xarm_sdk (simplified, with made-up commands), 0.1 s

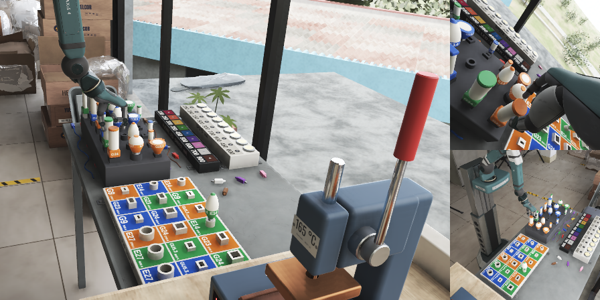R 493 18 202, 0 0 -100, 100 1 0, 28, tips 15 17 124, 15 77 125, 6 43 74. Base. Camera 188 -1330 787, 42 80 -42, 90 -43 10
arm.set_servo_cartesian([493.4, 18.0, 202.2, -179.7, 0.0, 90.4])
arm.set_gripper_position(250)
arm.move_thumb(15.2, 16.9, 124.4)
arm.move_index(14.7, 76.7, 125.0)
arm.move_middle(6.4, 43.5, 74.1)
base.move(0.0, 0.0, 0.0)

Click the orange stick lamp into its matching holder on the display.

arm.set_servo_cartesian([493.4, 18.4, 191.5, -179.8, 0.0, 90.4])
arm.set_gripper_position(247)
arm.move_thumb(15.2, 16.7, 124.4)
arm.move_middle(6.4, 43.6, 74.0)
